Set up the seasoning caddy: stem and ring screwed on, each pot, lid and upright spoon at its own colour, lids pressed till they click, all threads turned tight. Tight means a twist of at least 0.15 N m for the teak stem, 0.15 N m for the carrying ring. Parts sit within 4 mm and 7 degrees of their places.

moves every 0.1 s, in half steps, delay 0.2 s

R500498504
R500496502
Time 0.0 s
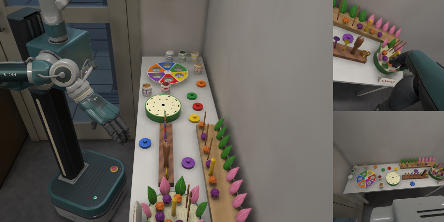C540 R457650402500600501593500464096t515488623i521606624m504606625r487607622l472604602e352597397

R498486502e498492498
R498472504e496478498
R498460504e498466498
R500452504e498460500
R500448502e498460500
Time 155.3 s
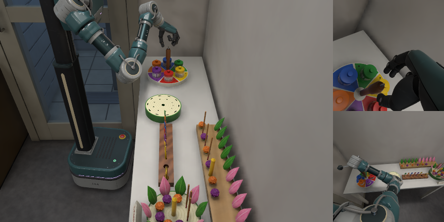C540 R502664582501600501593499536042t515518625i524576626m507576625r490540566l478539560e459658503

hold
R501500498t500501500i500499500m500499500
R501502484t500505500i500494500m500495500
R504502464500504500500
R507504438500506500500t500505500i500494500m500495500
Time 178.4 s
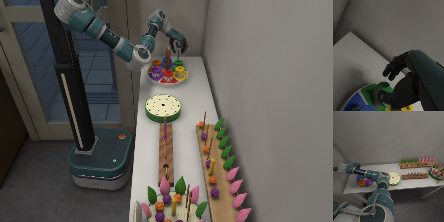C540 R517684602508599493600493504027t515525624i524568625m506568625r490541565l478540558e467655526

R498486499
R497466495
R497446480
R498434462
R500438435
R500452415501500502500e501484425
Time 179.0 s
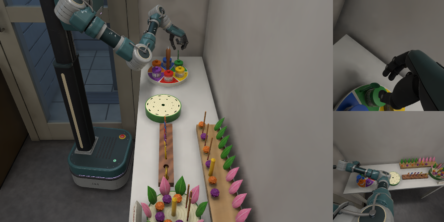C540 R517676600508599493600492504027t515525624i524568625m506568625r490540566l478540559e468653525

R500470400e489488409
R499484394501500502500e477494406
R499496394e465498405
R499502394e458498407
R501504394501500502500e452494407
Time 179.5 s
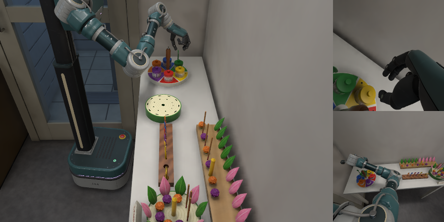C540 R518667572506600494600494504027t515525624i524568625m506568625r490540566l478540559e465650500

R501506396e449490410
R499506396e444484413
R495504395499500502500
R493504394501500502500
R490504395
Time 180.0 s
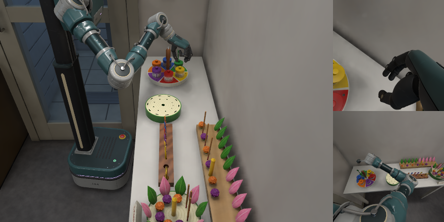C540 R518668543505600495600495504027t515525624i524568625m506568625r490540566l478540559e451647476

R486504396501500502500
R484504398
R482504397
R480504396501500502500
R475504397e420440446
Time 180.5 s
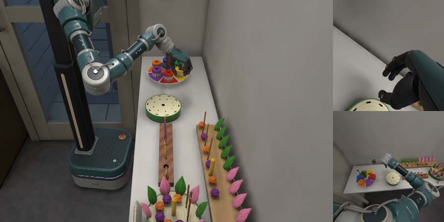C540 R516670518503600497600497504027t515525624i524568625m506568625r490540566l478540559e435641461

R473504399
R471504398
R468504399501500502500
R468504399
R468504399501500502500
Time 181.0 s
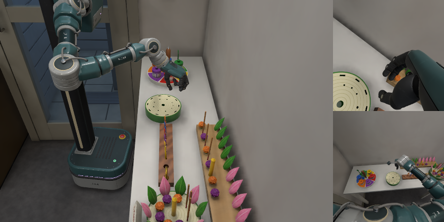C540 R509671487502600498600498504027t515525624i524568625m506568625r490540566l478540559e411622446

R469504398
R471502398502500501500
R473504407
R473508419501500502500
R481516443
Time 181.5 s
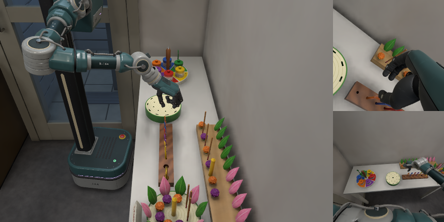C540 R502673459501600500600499504027t515525624i524568625m506568625r490540566l478540559e398605443

R487522465
R494518486
hold
hold
hold
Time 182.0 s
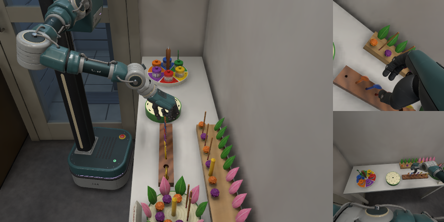C540 R499677450500600500600500504027t515525624i524568625m506568625r490540566l478540559e397603443

hold
hold
hold
R498498506
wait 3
R506506502500502500500t500504500i500497500m500496500
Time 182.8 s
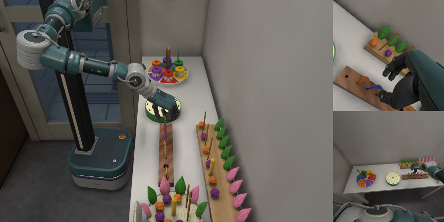C540 R499677450499600500600501504027t515525624i524568625m506568625r490540566l478540559e397603443

R510516503t500505500i500496500m500495500
R507526504t500505500m500495500
R501528502t500504500i500496500m500495500
R499526502t500504500i500496500m500495500
R498520501t500504500i500496500m500495500
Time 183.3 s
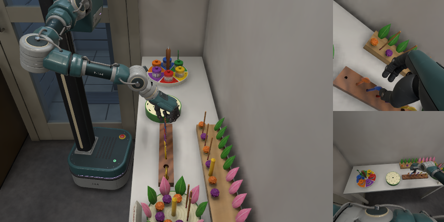C540 R501680450499600500600501503019t515530624i524565625m506563625r490540566l478540559e398606443

R497512503t500504500i500496500m500495500
Rt500504500i500496500m500495500
Rt500504500i500496500m500495500
Rt500504500i500496500m500495500
Rt500504500i500496500m500496500
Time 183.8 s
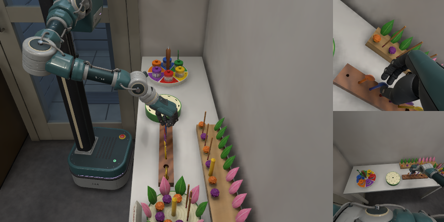C540 R501685450499600500600501503006t515536624i524559625m506556626r490540566l478540559e399608443

Ri500495500
Rt500502499i500499500m500498499
Rt501508497i499498498m499496497r500500499l501500499
Rt501514495i498496498m499493496r500500497l501500497
Rt502517494i498493497m499493496
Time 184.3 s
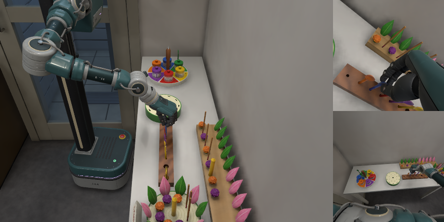C540 R501685450499600500600501503000t515538625i524554626m507551626r490540566l478540559e399608443

R499496504t501515494r500500497
R499488504r500500497l500500498
R497476503i498492497l500500498
R497460503t501514495r500500497l500501498
R498448501
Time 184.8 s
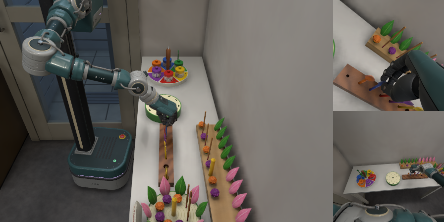C540 R501683450499600500600501503000t515540624i524555625m506550625r490540562l479540556e399607443

R499452502r500501497l500501498
R499464504
R499480504
Rr500501498l500501498
hold
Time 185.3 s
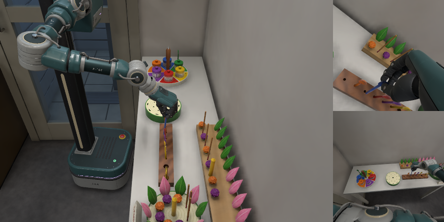C540 R501673451499600500600501503000t515540624i523555625m506550625r490541558l478541553e397603443

hold
R498480501m500494497r499501499
R498456501
R499430504
R499416510
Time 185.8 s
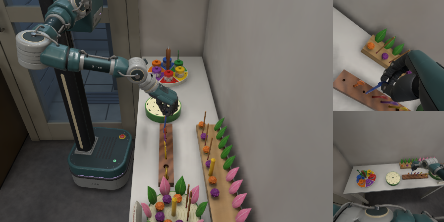C540 R501668450500600500600500503000t515540624i523555625m506551625r490542556l478542551e396601443

R501412532501498498500
R502418557
R505438583501496498500
R507458598
R507476606501498498500
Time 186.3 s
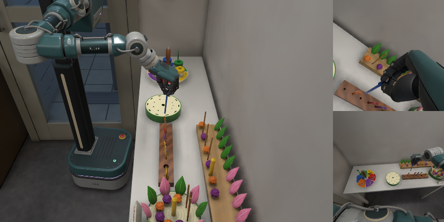C540 R501649458501600500600499504000t515540624i523555625m506551625r490542556l478542551e395598443

R508484609501498498500
R508488610501496498500e555556505
R505490612501496498500e562554509
R503492611
R502492611502498499500
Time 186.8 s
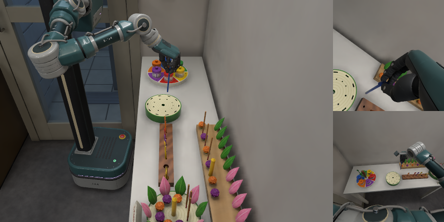C540 R503643489503600501600497508000t515540624i523555625m506551625r490542556l478542551e409614444

R502490611502496499500
R500492610501496498500
R497492612
R495492611501498498500
R495490611501496498500
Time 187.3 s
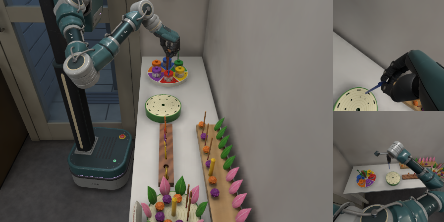C540 R503641518504600501599496510000t515540624i523555625m506551625r490542556l478542551e433628453

R493490610501496498500
R489492609
R487492611501498498500e583502572
R487490611501496498500e579474564
R487490611501496498500e577446559
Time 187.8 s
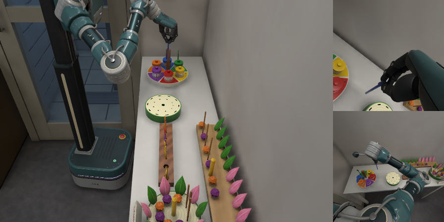C540 R502639544505600502599495512000t515540624i523555625m506551625r490542556l478542551e453633468

R486492608502496499500e570432560
R481492609e567424565
R481492609501498498500e563418572
R481496609501498498500e554422580
R480508607501496498500e543452589
